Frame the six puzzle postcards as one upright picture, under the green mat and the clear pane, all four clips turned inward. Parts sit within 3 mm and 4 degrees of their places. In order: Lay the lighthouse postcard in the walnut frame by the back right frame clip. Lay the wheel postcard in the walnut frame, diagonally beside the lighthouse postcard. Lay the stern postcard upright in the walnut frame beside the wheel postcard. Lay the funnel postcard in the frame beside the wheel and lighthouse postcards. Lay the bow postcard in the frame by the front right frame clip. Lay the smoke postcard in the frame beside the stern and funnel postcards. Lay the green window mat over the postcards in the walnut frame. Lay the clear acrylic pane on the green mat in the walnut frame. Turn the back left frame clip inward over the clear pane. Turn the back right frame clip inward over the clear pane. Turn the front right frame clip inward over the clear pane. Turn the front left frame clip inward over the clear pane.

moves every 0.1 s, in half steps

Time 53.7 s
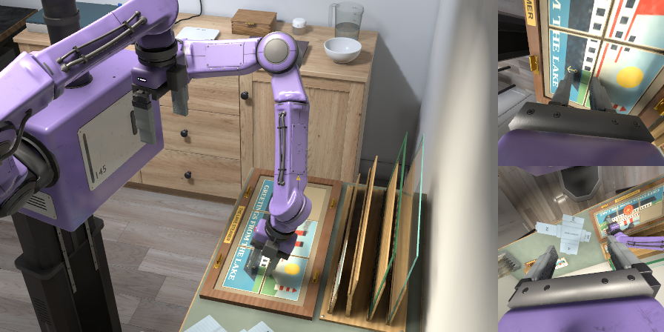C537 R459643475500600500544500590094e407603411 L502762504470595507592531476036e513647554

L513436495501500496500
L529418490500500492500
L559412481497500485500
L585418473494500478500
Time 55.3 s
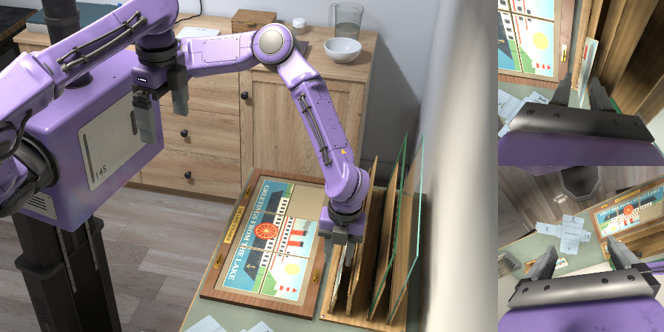C537 R459643475500600500544500590094e407603411 L546743490500600501597501475036e511641551

L500536500
hold
hold
hold
hold
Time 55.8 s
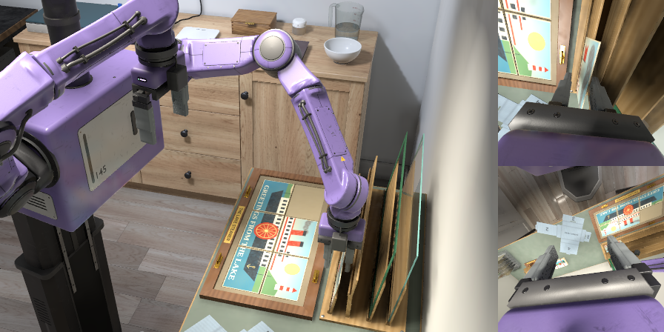C537 R459643475500600500544500590094e407603411 L546746490500600501597500475036e512643549

L498502502498500500486
L498502502498500500464
hold
hold
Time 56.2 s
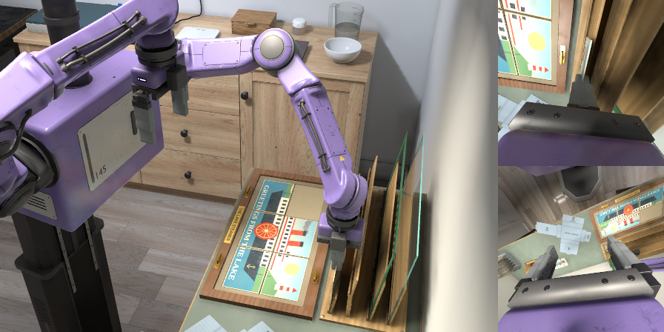C537 R459643475500600500544500590094e407603411 L546747490500600500597500475001e512643550

hold
L500498500
L500484500
L498464502
L495442505
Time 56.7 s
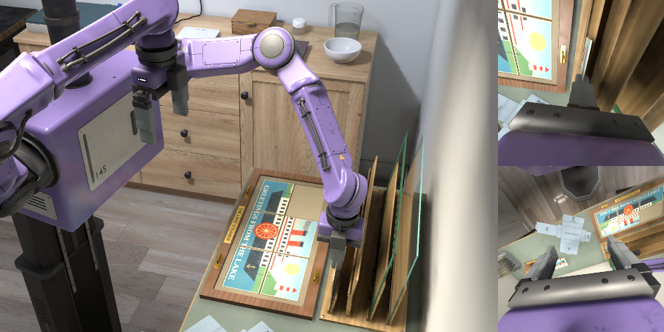C537 R459643475500600500544500590094e407603411 L546745490500600500597500475001e512642550

L487430512
L471438531e490446547
L456454554e489446563
L442474582e488448581
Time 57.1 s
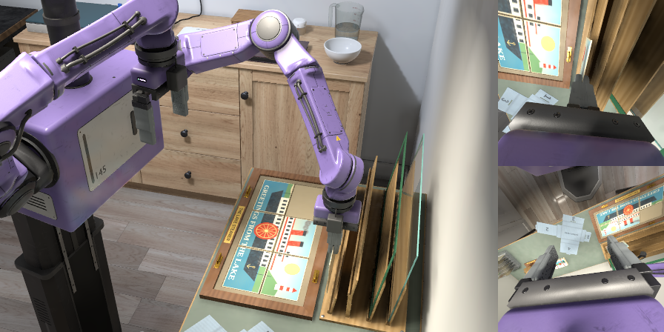C537 R459643475500600500544500590094e407603411 L543735494501600500597499475001e510634556

L438488606501500504500e485456593
L446500626502500509500e485470605
L458508636503500515500e485488611
L475514642505500517500e485502611
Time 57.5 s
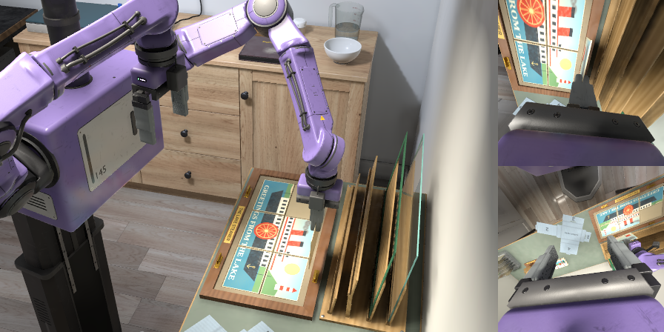C537 R459643475500600500544500590094e407603411 L534734511498600500597502475001e508628572

L487518644506500520500e483516611
L493520645506500520500
L494520648506500520500
L494518648506500520500
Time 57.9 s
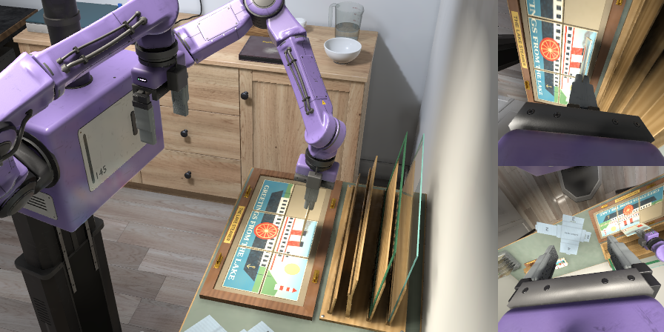C537 R459643475500600500544500590094e407603411 L532737534488599502596512475001e505630589

L494518648506500520500e466530595
L494518648506500520500e466534587
L493520645506500520500e463536582
L493526633507500518500e468534565
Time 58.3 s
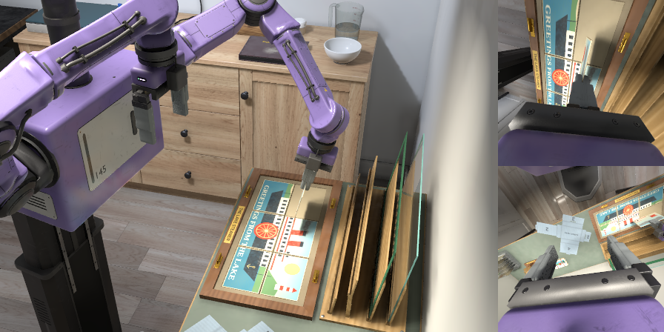C537 R459643475500600500544500590094e407603411 L532739556478597505594523475001e499635603

L491536613505500515500e478538549
L490546580504500511500
L490548549
L493538525
